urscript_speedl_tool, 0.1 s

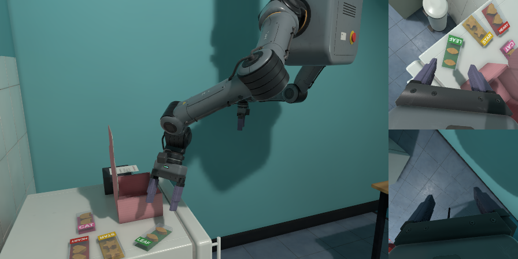R 283 388 1740, -5 100 1, 28 0 96, 94. L -106 408 795, -26 91 -33, -87 -7 49, 76. Camera 1355, 0 22 97, 100 2 0

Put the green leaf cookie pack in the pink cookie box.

speedl(in_tool([0.000, 0.000, 0.000, 0.00, 0.00, 0.00]), a=5) # right
rq_move(0) # right
speedl(in_tool([0.017, -0.005, 0.016, 0.07, 0.00, 0.19]), a=5) # left
rq_move(49) # left
